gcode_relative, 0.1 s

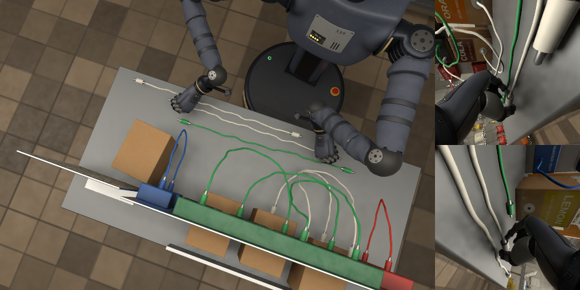R 462 -385 13, 12 -73 -67, 99 17 0, 13, tips 15 27 124, 15 67 126, 6 44 74, -10 40 66, -22 39 60. L 358 241 12, -11 74 -67, -99 -16 0, 13, tips 14 -27 124, 15 -67 126, 6 -43 74, -10 -40 66, -21 -39 60. Base. Camera 714 -31 1345, -13 -10 -99, -49 87 -2

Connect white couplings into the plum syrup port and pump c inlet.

T1 G91 G1 X0.0 Y0.0 Z0.0 A0.0 B0.0 C0.0 S6.8
T1 M100 (thumb) 0.1 -0.3 -1.0
T1 M100 (index) 0.0 2.2 -0.9
T2 G91 G1 X0.0 Y0.0 Z0.0 A0.0 B0.0 C0.0 S8.3
T2 M100 (thumb) -0.9 2.6 0.0
T2 M100 (index) -0.9 -1.5 0.1
